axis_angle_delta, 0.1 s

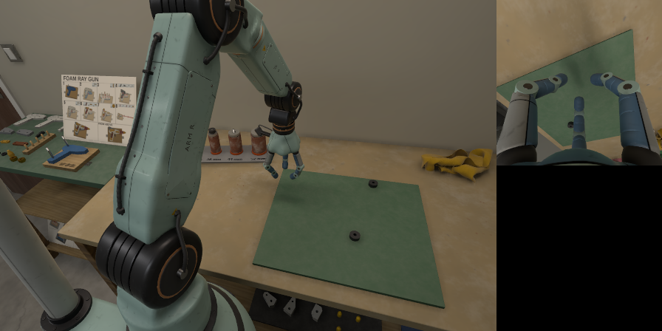R 444 -112 109, 1 0 -100, 61 -79 0, 42, tips 0 -29 147, 25 14 147, -25 14 146. Base. Camera -204 -253 664, 73 29 -62, 30 -95 -9

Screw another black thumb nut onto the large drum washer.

position: -2.6 -4.5 -0.7; rotation: -0.04 0.03 1.00 9.0; gripper: 4.2; thumb: 0.0 0.1 0.0; index: 0.0 0.0 0.0; middle: 0.0 0.0 0.0
base: 0.0 0.0 0.0
